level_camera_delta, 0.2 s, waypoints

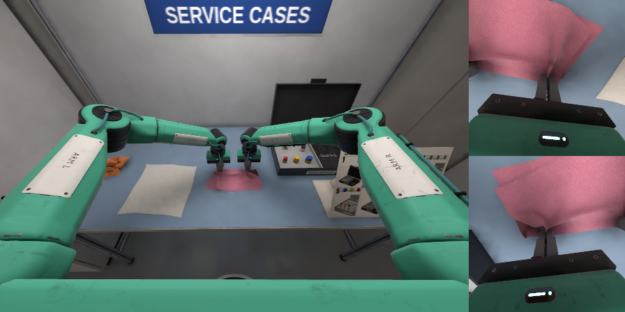R 70 641 525, 0 100 -1, -100 0 -1, 2. L -75 640 520, 0 100 1, -100 0 -3, 3. Base. Head 0 46. Camera 661, 0 72 69, 100 0 0

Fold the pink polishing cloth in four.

R502500501500500499498 L498501501500500501497
